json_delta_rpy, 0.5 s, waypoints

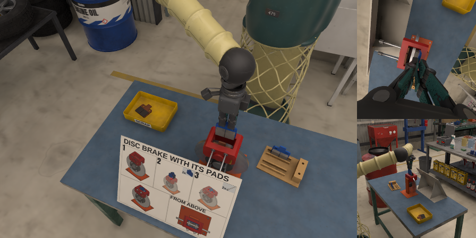R 783 103 324, 0 0 -100, -98 -19 0, 5. Base. Camera 1232 272 976, -46 -38 -80, -57 82 -6

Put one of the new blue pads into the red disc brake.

{"arm": {"position": {"x": -1.6, "y": 0.1, "z": -36.1}, "grip": 0.00}, "base": {"forward": 0.4, "left": 0.0, "turn_left": 0.0}}
